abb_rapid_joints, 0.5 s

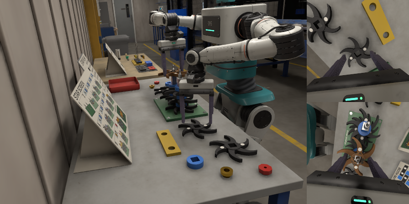R joints 100 18 -90 113 -80 88 0, 341 -16 975, 0 0 -100, 100 9 0, 80. L joints 75 75 -90 127 -102 81 -62, 341 312 849, 0 0 -100, 91 -42 0, 97. Torso joints 361. Base. Camera 657 1160 1272, -16 -92 -35, -98 20 -8
T_ROB_R: MoveAbsJ [99.9,18.0,-90.5,113.0,-80.3,88.5,-0.4], vmax, fine, tool0;
T_ROB_R: g_MoveTo 80.2;
T_ROB_L: MoveAbsJ [74.8,74.9,-89.7,126.9,-102.3,80.9,-61.9], vmax, fine, tool0;
T_ROB_L: g_MoveTo 97.0;
Set_torso [360.7];
Set_base [0.0,0.0,0.0];

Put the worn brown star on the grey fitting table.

T_ROB_R: MoveAbsJ [105.5,17.4,-84.7,109.7,-72.8,94.4,-1.6], vmax, fine, tool0;
T_ROB_R: g_MoveTo 70.6;
T_ROB_L: MoveAbsJ [75.6,75.0,-88.8,127.3,-100.9,82.4,-61.9], vmax, fine, tool0;
Set_base [-0.1,0.0,0.0];
